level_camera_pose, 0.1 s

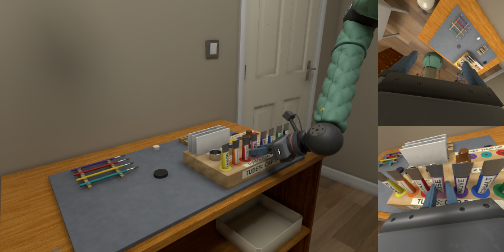R 205 325 722, -68 40 61, 66 0 75, 22. L -305 -221 534, 0 100 0, 45 0 89, 110. Camera 403, -1 31 95, 100 3 0
R551581431432540561566500575022 L424445383500600500545500589110

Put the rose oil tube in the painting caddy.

R551581431432540561567500575019
